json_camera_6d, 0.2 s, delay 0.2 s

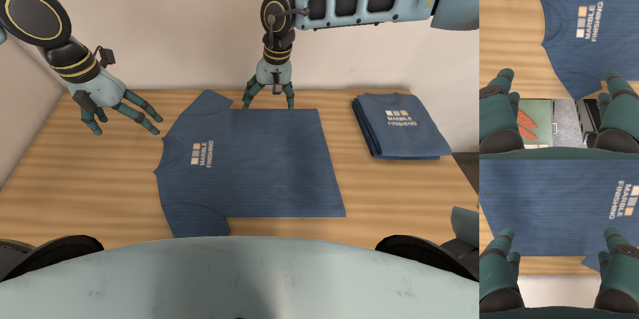R 82 -167 514, 0 47 88, -100 0 0, 112, tips 19 -66 131, 19 66 131, -19 66 131, -19 -66 131. L -261 -83 413, 0 47 88, 100 0 0, 112, tips 19 66 131, 19 -66 131, -19 -66 131, -19 66 131. Base. Head 0 62. Camera 634, 0 -47 -88
{"right": {"position": [0.082, -0.167, 0.514], "rotation": [0.000, 0.883, -0.470, -1.000, 0.001, 0.000], "gripper": 0.112, "thumb": [0.019, -0.066, 0.131], "index": [0.019, 0.066, 0.131], "middle": [-0.019, 0.066, 0.131], "ring": [-0.019, -0.066, 0.131]}, "left": {"position": [-0.261, -0.083, 0.413], "rotation": [-0.001, -0.883, 0.470, 1.000, -0.002, 0.000], "gripper": 0.112, "thumb": [0.019, 0.066, 0.131], "index": [0.019, -0.066, 0.131], "middle": [-0.019, -0.066, 0.131], "ring": [-0.019, 0.066, 0.131]}, "base": [0.000, 0.000, 0.000], "head": [0.000, 1.081]}

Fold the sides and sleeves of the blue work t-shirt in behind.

{"right": {"position": [0.111, -0.145, 0.511], "rotation": [0.106, 0.877, -0.468, -0.994, 0.095, -0.048], "gripper": 0.097, "thumb": [0.019, -0.055, 0.134], "index": [0.019, 0.050, 0.135], "middle": [-0.019, 0.050, 0.135], "ring": [-0.019, -0.050, 0.135]}, "left": {"position": [-0.260, -0.069, 0.426], "rotation": [0.105, -0.877, 0.469, 0.994, 0.091, -0.052], "gripper": 0.097, "thumb": [0.019, 0.055, 0.134], "index": [0.019, -0.050, 0.136], "middle": [-0.019, -0.050, 0.136], "ring": [-0.019, 0.050, 0.135]}, "base": [0.000, 0.000, 0.000], "head": [-0.002, 1.079]}
